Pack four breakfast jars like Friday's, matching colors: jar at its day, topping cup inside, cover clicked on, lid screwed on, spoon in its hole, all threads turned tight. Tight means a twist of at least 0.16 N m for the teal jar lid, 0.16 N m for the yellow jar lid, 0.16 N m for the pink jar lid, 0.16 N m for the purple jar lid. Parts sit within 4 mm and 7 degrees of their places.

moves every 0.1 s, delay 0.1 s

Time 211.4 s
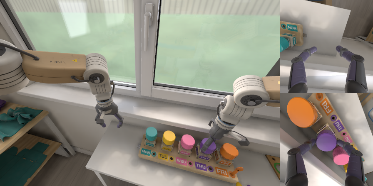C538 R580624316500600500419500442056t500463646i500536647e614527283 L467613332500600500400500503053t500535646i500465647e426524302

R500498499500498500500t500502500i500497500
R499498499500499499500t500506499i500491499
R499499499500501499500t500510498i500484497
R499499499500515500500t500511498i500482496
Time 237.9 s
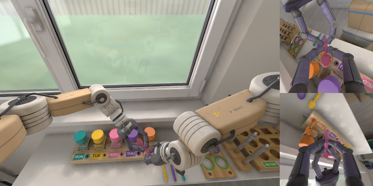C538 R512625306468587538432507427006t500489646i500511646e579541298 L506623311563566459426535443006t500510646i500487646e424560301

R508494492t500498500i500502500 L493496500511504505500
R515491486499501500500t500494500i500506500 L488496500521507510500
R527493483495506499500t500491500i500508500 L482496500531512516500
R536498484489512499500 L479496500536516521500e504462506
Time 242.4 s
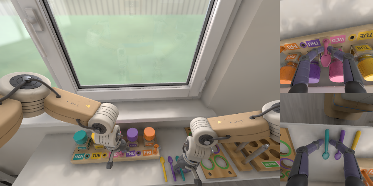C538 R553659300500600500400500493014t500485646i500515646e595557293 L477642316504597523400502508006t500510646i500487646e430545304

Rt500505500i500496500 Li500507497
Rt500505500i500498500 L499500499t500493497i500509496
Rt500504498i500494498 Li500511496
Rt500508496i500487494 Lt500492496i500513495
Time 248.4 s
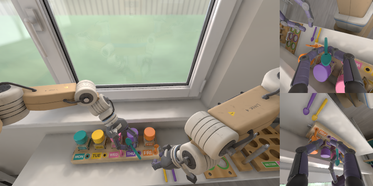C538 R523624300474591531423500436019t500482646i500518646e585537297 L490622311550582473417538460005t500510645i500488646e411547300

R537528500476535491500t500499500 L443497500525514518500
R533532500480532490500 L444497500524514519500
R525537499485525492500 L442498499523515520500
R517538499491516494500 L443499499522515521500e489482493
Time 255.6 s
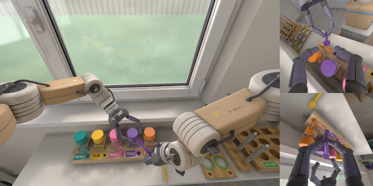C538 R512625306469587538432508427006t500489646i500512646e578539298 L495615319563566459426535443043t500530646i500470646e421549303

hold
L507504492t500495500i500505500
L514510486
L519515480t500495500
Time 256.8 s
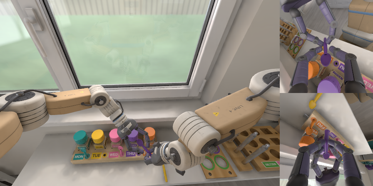C538 R512625306469587538432508427006t500489646i500512646e578539298 L506623310563566459426535443016t500515646i500482646e423556302

Lt500495500i500504500
Lt500495500i500505500
Lt500495500i500500501
Lt500496498i500508497
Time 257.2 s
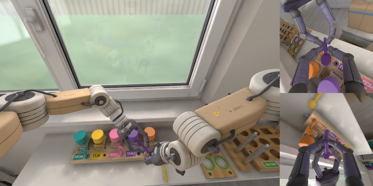C538 R512625306469587538432508427006t500489646i500512646e578539298 L506623310563566459426535443009t500510646i500485647e423556302

Lt500491495i500518492
Lt500486492i500525487
Li500523488
Rt500503499i500494498 Lt500485493i500524489
Rt500501499i500498499 L499498499i500523489
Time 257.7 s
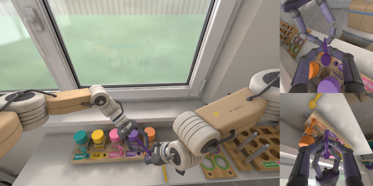C538 R512625306469587538432508427006t500489646i500512646e578539298 L506623310563566459426535443006t500509645i500487646e423556302

R502497497t500499500i500501500 L499498500502501501500
R508494492t500497500i500503500 L498497500510504505500
R515492486498502500500t500495500i500505500 L498496501521507510500
R522497482490511499500t500493500i500506500 L498495502530512515500
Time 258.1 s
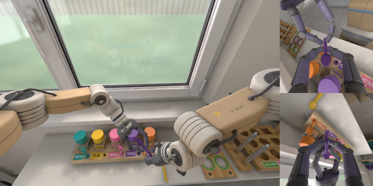C538 R514624304469587538432508427008t500488646i500513646e579538298 L505623310560570461424536446006t500509645i500487646e423554302

R527504483482520498500e510492499 L498495502535516520500
R527514490478528496500 L498497503536518524500
R524521496476532494500 L497499504535519526500
R520529498477534492500 L496502504532519527500
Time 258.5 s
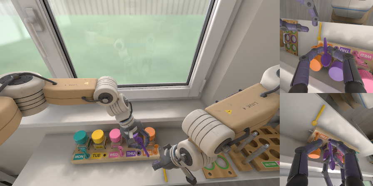C538 R524626299479594526417497445021t500481646i500518646e582536298 L503623313534594489407531479006t500509645i500487646e431541304

R517534499479533491500 L495506504527517525500
R513538499485525492500 L494516505517511518500
R508536499491516494500 L494525506509506510500
R503527499497507496500 L495524504
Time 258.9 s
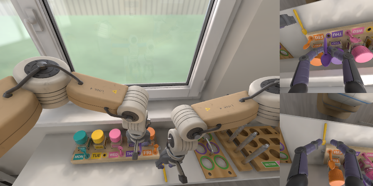C538 R531640298497600503401497487021t500481646i500519646e579545298 L500626316502598520400501508006t500509645i500487646e451534301

R500517499 L497517501
R499507499 L499509499
R499501499 L500503498
hold
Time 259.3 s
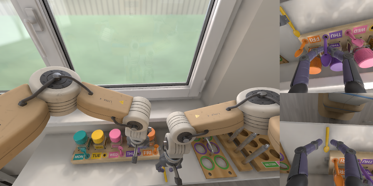C538 R532649298500600500400500493021t500481646i500519646e577551298 L499634317500597523401497510006t500509645i500487646e454540301

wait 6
L499498499
R499498499
hold
hold
L499499500
R499500499
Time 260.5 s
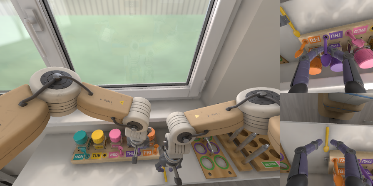C538 R532649298500600500400500493021t500481646i500519646e577551298 L499634317500597523401498510006t500509645i500487646e454540301

R499506499 L498503499
R498512499 L498506499501500500500
R499517499499501500500e495509499 L499508499
R499519499e496511498 L499507498e504503500
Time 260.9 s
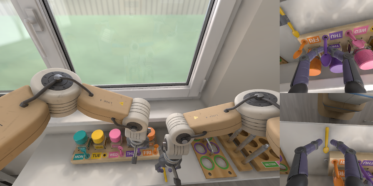C538 R532651298500600500400500493021t500481646i500519646e576553298 L499636318500597523401497510006t500509645i500487646e454541301

R499516499 L499504498
R499511499
hold
R500501499
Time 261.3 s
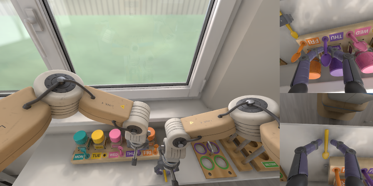C538 R531658298500600499400500494021t500481646i500519646e574557297 L499638318500597524401497510006t500509645i500487646e454541300

hold
hold
Rt500504501i500496501 L500505499t500486493i500522490
L500511499t500487494i500520491
Rt500505500i500496500 L499514500t500488494
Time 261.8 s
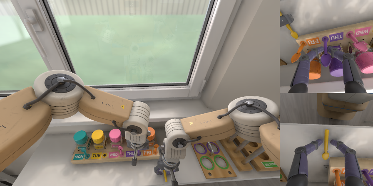C538 R532659298500600499400500494020t500481646i500518646e575557297 L499639318500597524401497510006t500509645i500487646e455542300

Rt500506500i500494500 L499512500i500519492
Rt500506500i500494500 L500507499t500488495
Rt500506500i500495500 Lt500489495i500518492
Ri500499500
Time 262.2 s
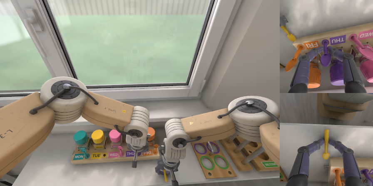C538 R532659298500600499400500494009t500487647i500513647e575557297 L499644318500597524401497510006t500509645i500487646e455546300

Rt500505498i500493497
Rt500509495i500486493
Rt500512494i500481491
R499498498t500511495i500483493 Lt500492496i500514494
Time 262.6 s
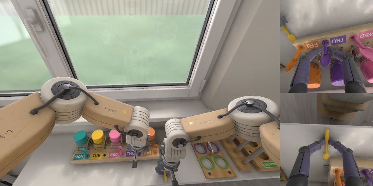C538 R532659298500600499400500494005t500489646i500511646e574557297 L499644318500597524401497510006t500509646i500487646e455546300

R499491497t500509496i500486494 Lt500497499i500505499
R500483496t500508497i500488495 L499498498t500501500i500499500
R500480491t500507497i500489496 L498493493t500503500i500497500
R498481487501499500500i500490496 L497486487498498499500t500505500i500495500
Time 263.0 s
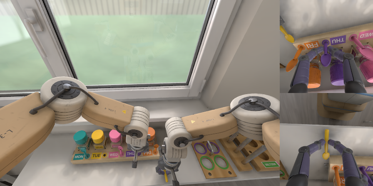C538 R532655297500600500400500494005t500489646i500511646e575556297 L499644317500597524401497510009t500511646i500485647e455546300

R491480485505492501500t500506497i500491496 L496476487492494492500t500520500i500483500
R481476488510485502500 L495469492485489484500t500518500i500486500
R472471491514477503500t500506498 L493467501478485478500t500512500
R467466495518472504500i500492497e474476502 L492468508472483475500i500497500
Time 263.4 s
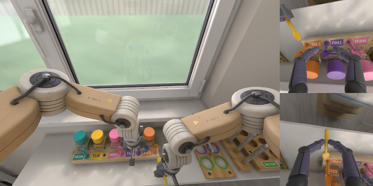C538 R527646293497600509402499480006t500489646i500511646e573551298 L498635313512599511401512499041t500529646i500472647e445542303

R470464507520469505500e484474501 L492469512468482475500
R476464519519470507500e505475502 L493471512467483476500
R484468526517473507500 L495473512467485479500
R490472527515477506500 L496475511468487482500
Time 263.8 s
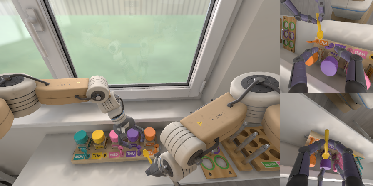C538 R516632298481593530419502442006t500489646i500511646e568541299 L496623317545586477414536464044t500530646i500470647e423544303

R494481521511484505500 L497480508475490487500
R496488512507491503500 L499487504484494491500
R498494505504496502500 L499493500491497495500
R499497501
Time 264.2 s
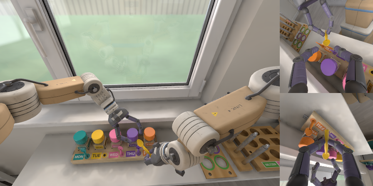C538 R512625305469587538432507427006t500489646i500511646e577537298 L495615320563567460426535443044t500530646i500470647e420548302

hold
R500499499500500500500
L501499499
hold
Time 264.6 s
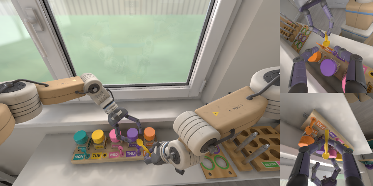C538 R512625306468587538432507427006t500489646i500511646e578538298 L495615320563566459426535442044t500530646i500470647e421549303

hold
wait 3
R501499498 L501499497
hold
hold
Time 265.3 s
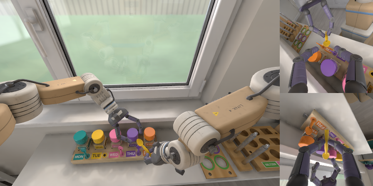C538 R512625306468587538432507427006t500489646i500511646e578538298 L496615320563566459426535442044t500530646i500470647e421549303

hold
L507504492t500495500i500505500
L514510486
L520515480t500495500i500505500
L522516479t500495500i500505500
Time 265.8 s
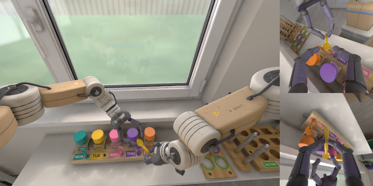C538 R512625306468587538432507427006t500489646i500511646e578538298 L499618317563566459426535442035t500526646i500474647e421551302

L519513482t500495500i500505500
L512508488t500495500i500505500
L505503494t500495500i500505500
L502500496t500495500i500505500
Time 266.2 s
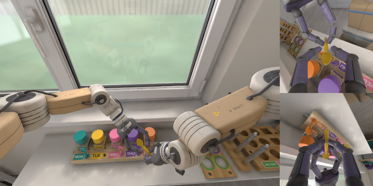C538 R512625306468587538432507427006t500489646i500511646e578538298 L506623311563566459426535442024t500520646i500480647e423557302

Lt500495500i500505500
Lt500495500i500505500
Lt500495500i500505500
L500499499t500495500i500505500
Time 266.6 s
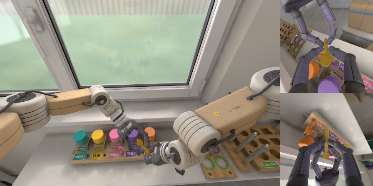C538 R512625306468587538432507427006t500489646i500511646e578538298 L506623310563566459426535442012t500513646i500485647e423557302

Lt500495500i500505500
Lt500495497i500509496
R500498498 Lt500489494i500518491
Lt500485492i500524487
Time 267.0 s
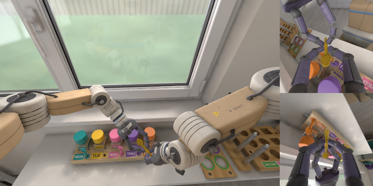C538 R512625306468587538432507427006t500489646i500511646e578538298 L506623311563566459426535442007t500511646i500488647e423557302

hold
Lt500484493
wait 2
L499498500
hold
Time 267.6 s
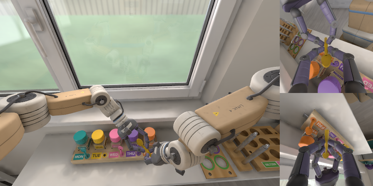C538 R512625306468587538432507427006t500489646i500511646e578538298 L506623311563566459426535442005t500510646i500488646e423557302

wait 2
R501498498t500503499i500496499 L499498499
R502497497t500499500i500499500 L497498500502501501500
R509493491t500498500i500502500 L488498499507503503500e491489500
R517489485499501500500t500495500i500506500 L477498498514505506500t500487494i500519491e480482500
